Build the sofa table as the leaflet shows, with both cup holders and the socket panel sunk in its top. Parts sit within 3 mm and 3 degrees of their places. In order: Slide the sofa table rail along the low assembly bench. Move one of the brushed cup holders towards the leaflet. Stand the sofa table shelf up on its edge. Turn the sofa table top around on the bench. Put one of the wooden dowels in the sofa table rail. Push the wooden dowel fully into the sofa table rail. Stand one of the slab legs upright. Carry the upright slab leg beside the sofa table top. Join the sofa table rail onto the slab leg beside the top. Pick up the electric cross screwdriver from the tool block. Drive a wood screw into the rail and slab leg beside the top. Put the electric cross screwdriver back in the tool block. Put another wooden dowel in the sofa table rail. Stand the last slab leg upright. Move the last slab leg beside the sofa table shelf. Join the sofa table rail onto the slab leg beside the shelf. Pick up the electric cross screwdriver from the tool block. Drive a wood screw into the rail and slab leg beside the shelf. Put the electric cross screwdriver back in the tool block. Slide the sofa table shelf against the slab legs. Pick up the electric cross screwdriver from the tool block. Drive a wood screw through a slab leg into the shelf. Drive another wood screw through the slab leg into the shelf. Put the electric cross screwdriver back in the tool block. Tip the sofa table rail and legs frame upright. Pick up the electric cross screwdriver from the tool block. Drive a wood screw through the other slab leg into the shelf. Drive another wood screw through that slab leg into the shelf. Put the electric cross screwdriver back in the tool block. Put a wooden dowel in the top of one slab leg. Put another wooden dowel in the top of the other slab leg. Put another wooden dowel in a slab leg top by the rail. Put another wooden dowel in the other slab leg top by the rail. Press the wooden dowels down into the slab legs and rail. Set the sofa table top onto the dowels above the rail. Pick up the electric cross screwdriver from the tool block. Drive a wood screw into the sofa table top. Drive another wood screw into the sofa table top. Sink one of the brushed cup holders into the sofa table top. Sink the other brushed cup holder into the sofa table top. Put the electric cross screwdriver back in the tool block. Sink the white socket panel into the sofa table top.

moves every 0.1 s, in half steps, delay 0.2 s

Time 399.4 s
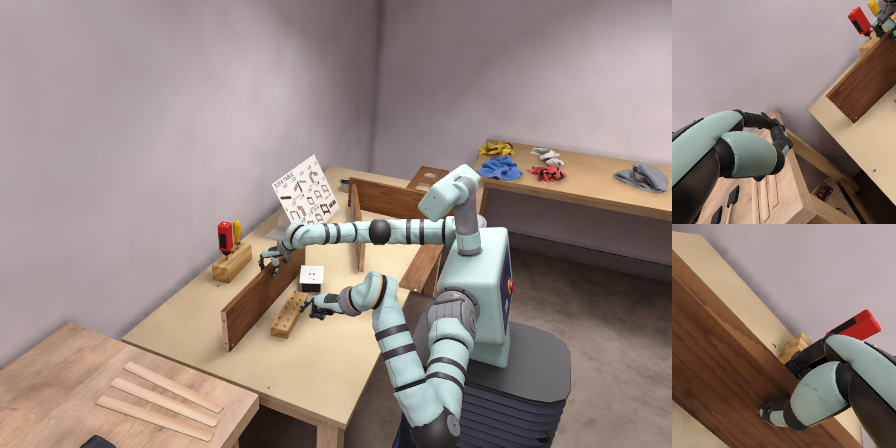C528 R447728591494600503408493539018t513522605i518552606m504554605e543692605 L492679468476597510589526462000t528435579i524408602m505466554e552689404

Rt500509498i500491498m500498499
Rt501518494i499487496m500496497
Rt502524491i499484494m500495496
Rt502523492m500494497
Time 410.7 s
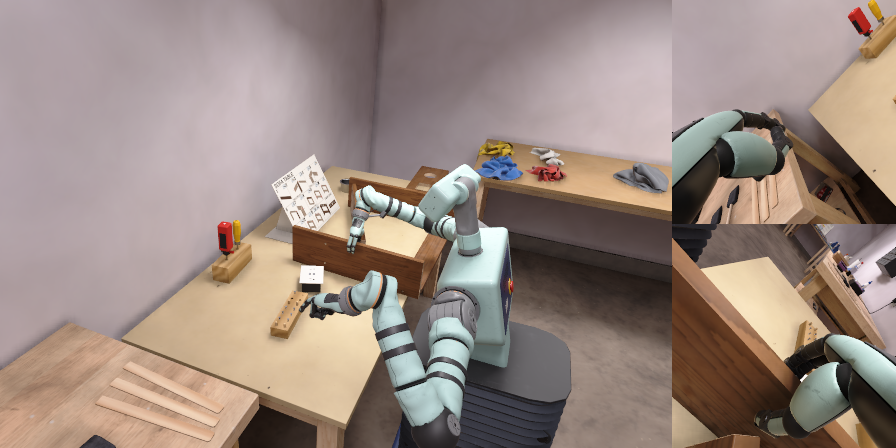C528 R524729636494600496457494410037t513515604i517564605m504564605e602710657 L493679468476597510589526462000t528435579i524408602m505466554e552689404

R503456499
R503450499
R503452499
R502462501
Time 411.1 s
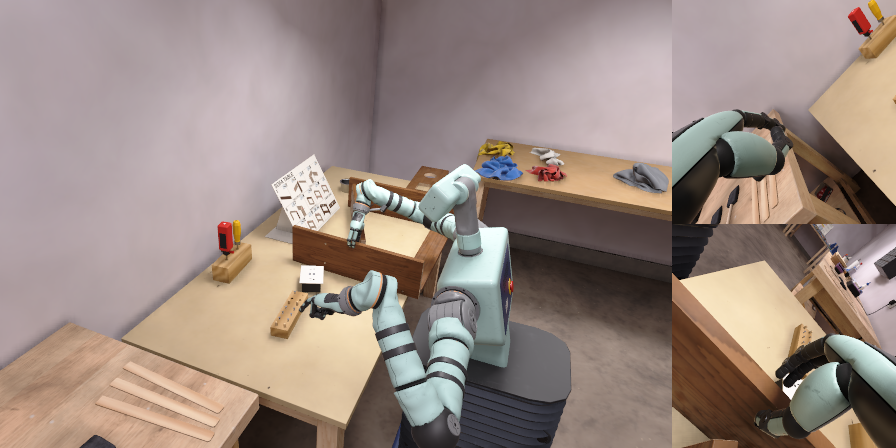C528 R524721635494600496457494410037t513515604i517564605m504564605e601706658 L493679468476597510589526462000t528435579i524408602m505466554e552689404

R502476501
R503488499
hold
R502496501
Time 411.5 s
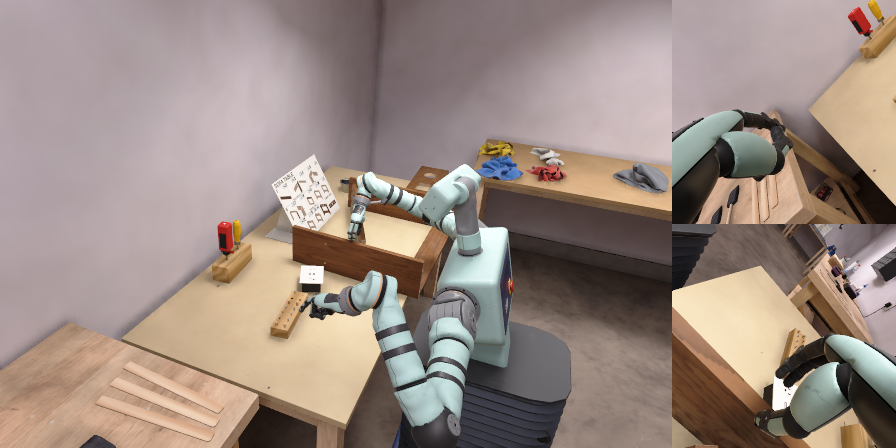C528 R524714635494600496457494410037t513515604i517564605m504564605e600701659 L493679468476597510589526462000t528435579i524408602m505466554e552689404

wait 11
Lt491510514i494515503
Lt487525522i494526504
Lt488533521i497523503
Lt493534513i500526498
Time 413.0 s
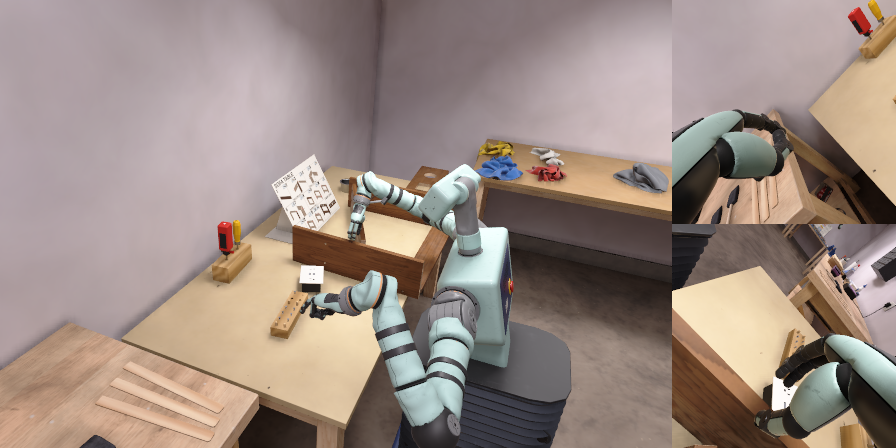C528 R524714636494600496457494410037t513515604i517564605m504564605e600700659 L493679468476597510589526462000t524439587i520416604m505466554e552689404

Lt496542507i500525495
Lt498545501i499524492
Lt499535498i498522489
Lt499522496i497520487
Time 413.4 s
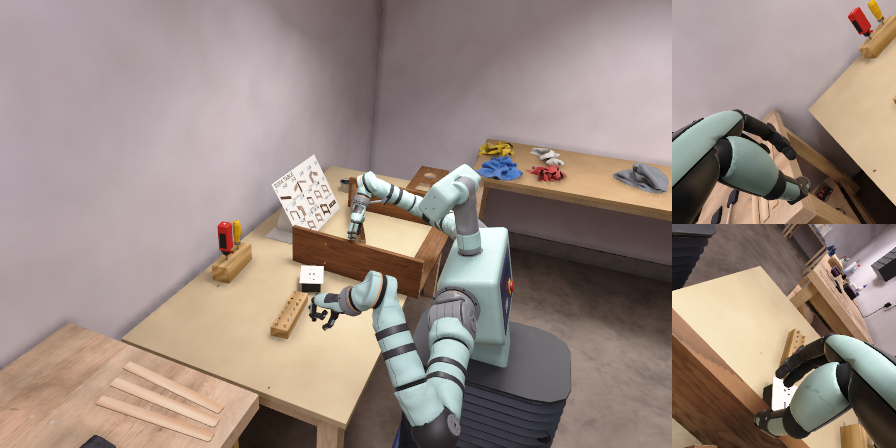C528 R524714636494600496457494410037t513515604i517564605m504564605e600700659 L493679468476597510589526462014t514484606i519450603m505466554e552689404

Li498514488
Li499508490
Li499503492
Li500502493
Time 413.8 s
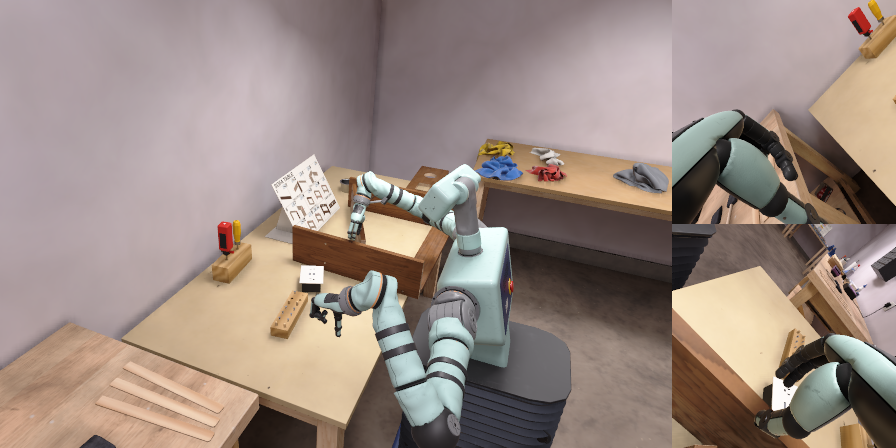C528 R524714636494600496457494410037t513515604i517564605m504564605e600700659 L493679468476597510589526462031t513513602i516473588m505466554e552689404

R503496499 L503496499i500501493
R503484499501500503500e504476499 L505484497i500500493e509480497
R504464499e511446499 L507466498501500503500i500500493e522450490
R507450498e509432497 L509452499i500499493e527430488
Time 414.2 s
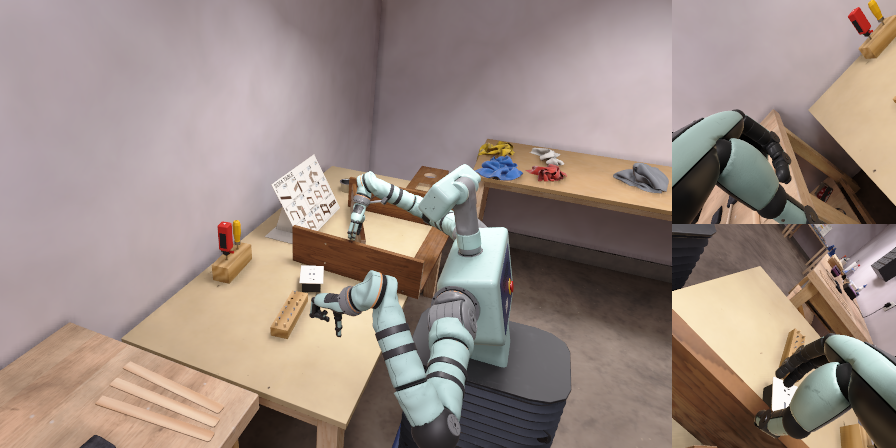C528 R524714635494600496457494410037t513515604i517564605m504564605e600700659 L493679468476597510589526462031t513514602i516475578m505466554e552689404

R507446498e506432496 L507446498i500499493e518428491
R502452501e501442492 L503452499i500498493e510436495
R497460501e499450489 L500460500i501498493e510442495
R498462499e499452489 L497462501i501497494e510440495
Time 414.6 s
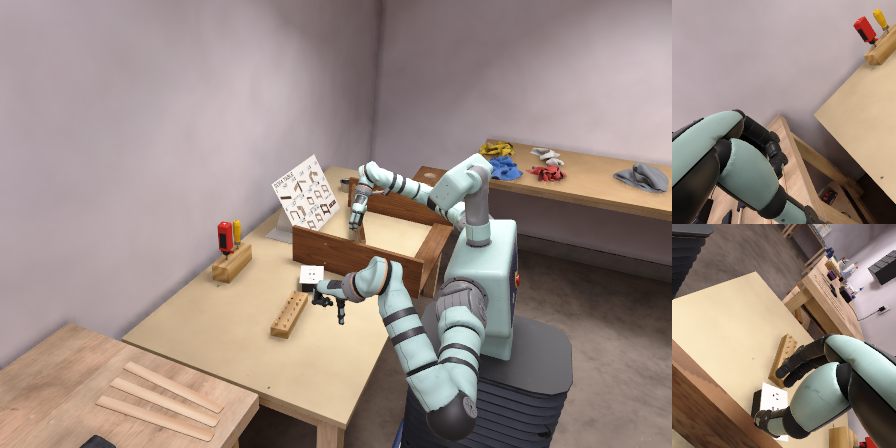C528 R525703635493600496457494410037t513515604i517564605m504564605e603686659 L494668468475596511588527462031t513514602i516474568m505466554e556676402

R500466500e501456490 L499466502500500500500i501497494e510444495
R502480501500500500500e499466489 L500478500i500496494e510454495
R502496501e498484493 L500492500498500499500i500496495
Li500496495
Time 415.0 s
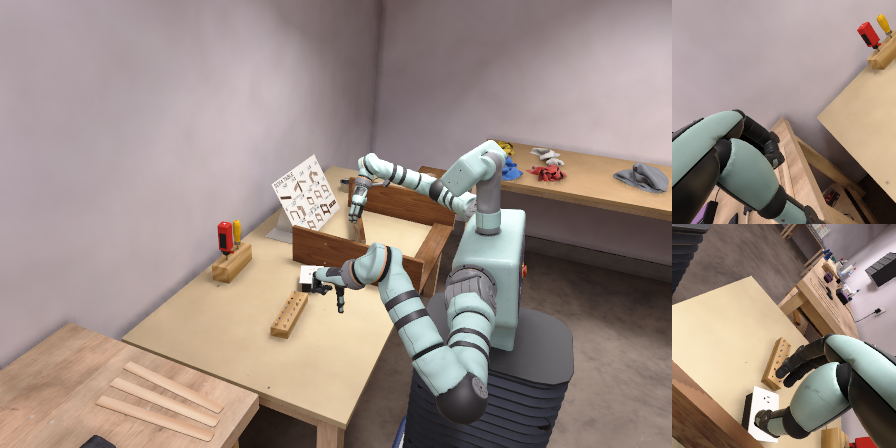C528 R524695636494600496457494410037t513515604i517564605m504564605e603675657 L493661468476596511589527462033t513514602i517471560m505466554e559663401

Li501496496
R500494500500500500500
hold
B499499500
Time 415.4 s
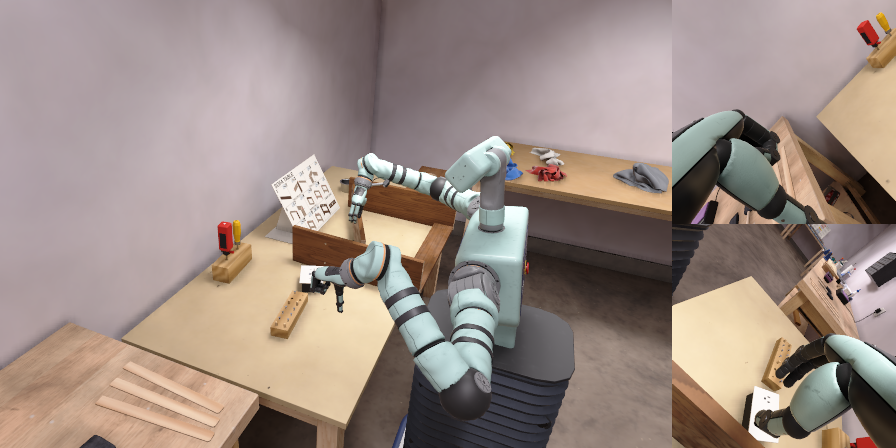C528 R523696636494600496457494410037t513515604i517564605m504564605e603673656 L492661468476597510589526462036t513514602i517465553m505466554e560660400

B498494500
B496486499
L504494506500500500500 B493477499
B490469499
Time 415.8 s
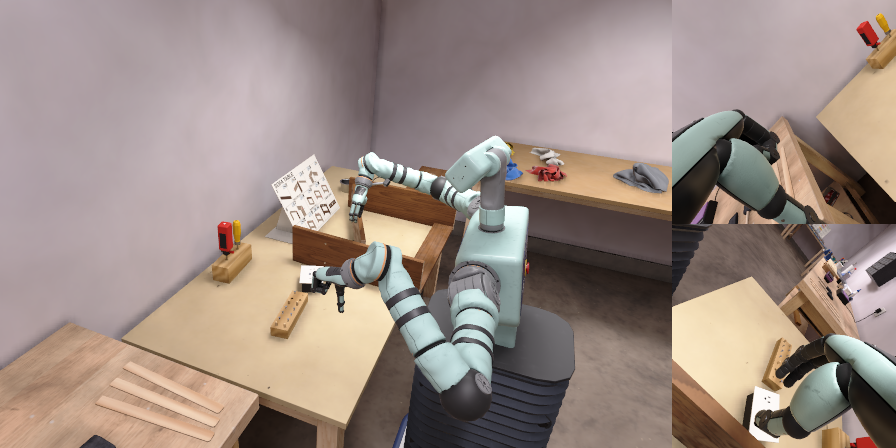C528 R525695636494600496457494410037t513515604i517564605m504564605e604673657 L493661468476597510589526462036t513514602i518465553m505466554e561660401

B488461498
B486454497
B484448497
B483444497
